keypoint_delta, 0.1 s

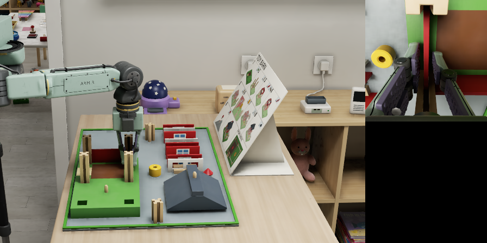R -140 744 1579, 1 100 0, -100 1 -8, 17. Base. Camera 815, 1 37 93, 100 -2 0

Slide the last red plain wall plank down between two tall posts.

R500497500 B500500500
